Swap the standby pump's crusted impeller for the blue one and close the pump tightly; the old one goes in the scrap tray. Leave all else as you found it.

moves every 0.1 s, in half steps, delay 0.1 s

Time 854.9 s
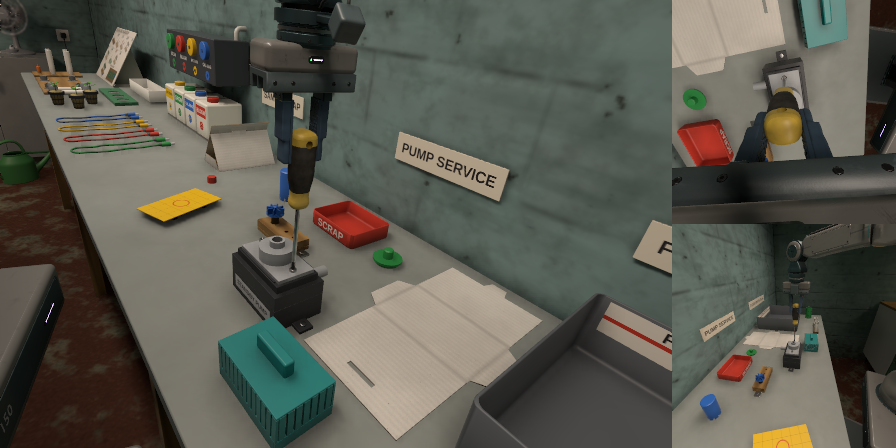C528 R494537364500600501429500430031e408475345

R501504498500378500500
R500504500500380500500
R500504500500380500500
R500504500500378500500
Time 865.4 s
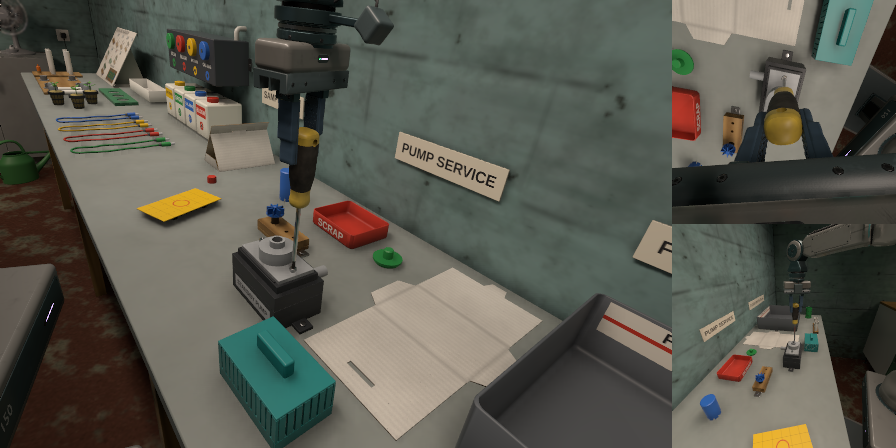C528 R494536364500600501461501408031e408474345

R500504500500380500500
R502504501499380502500
R502504501499382502500
R500504500500382500500
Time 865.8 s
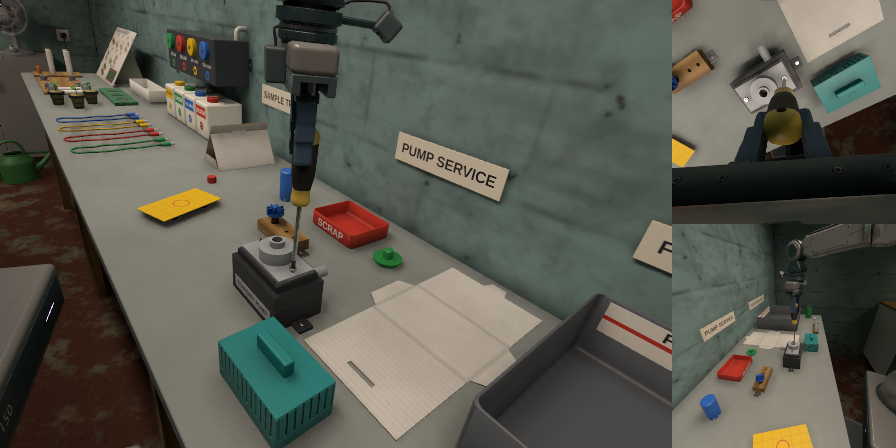C528 R494536364499600500544500410031e409475343

R499504497500380500500
R500504500500380500500
R500504500500380500500
R501504498500380500500
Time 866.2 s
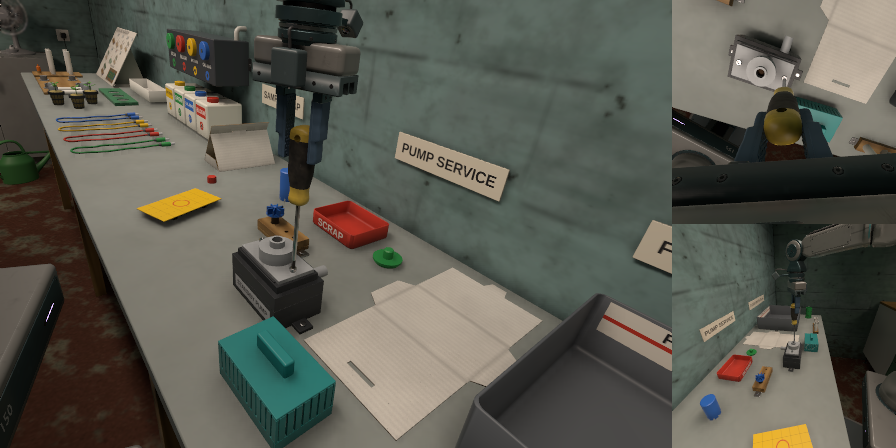C528 R494536364499600499597500474031e409474342

R501504498500380500500
R500504500500382500500
R500504500500382500500
R500504500500380500500
